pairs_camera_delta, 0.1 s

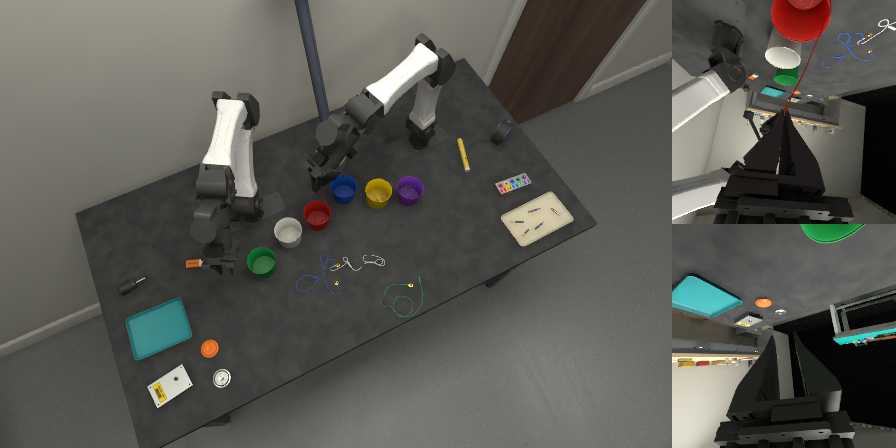R -279 119 1118, 0 92 39, 100 -2 6, 25. L -53 -95 1174, -58 72 40, 65 69 -31, 3. Camera 2033, 0 -41 -91

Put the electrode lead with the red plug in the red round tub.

R: position x=+0 y=+0 z=+0 grip=+1 | L: position x=-1 y=-20 z=-43 rotation rx=-3.8 ry=-4.2 rz=+2.3 grip=-3
